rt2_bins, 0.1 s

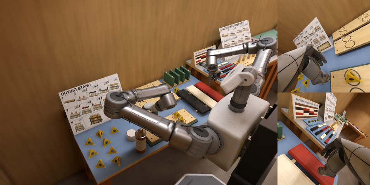R 421 -536 153, 0 0 -100, -2 -100 0, 40, tips 14 23 134, 26 79 135, 7 79 135, -11 44 71. L 498 89 137, 7 10 -99, -98 -17 -9, 40, tips 14 -23 134, 26 -79 136, 6 -78 135, -10 -43 71. Base. Camera -141 785 1085, 57 -54 -62, -70 -72 -1

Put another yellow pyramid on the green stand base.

0 128 128 128 128 128 128 157 128 128 128 128 128 128 128 128 128 128 128 128 130 141 131 127 132 152 159 128 128 128 128 128 128 128 128 128 128 128 128 128 128 128
